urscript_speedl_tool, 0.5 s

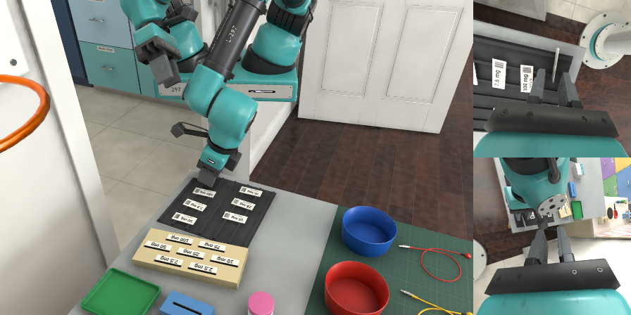R -146 324 736, 31 65 -70, -36 -60 -72, 20. L -65 545 685, -32 94 13, 36 0 93, 26. Camera 1332, 0 59 81, 100 0 0

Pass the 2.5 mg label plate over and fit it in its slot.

speedl(in_tool([0.000, 0.000, 0.000, 0.00, 0.00, 0.00]), a=5) # right
rq_move(201) # right
speedl(in_tool([0.000, 0.000, 0.001, -0.01, 0.00, 0.02]), a=5) # left
rq_move(255) # left
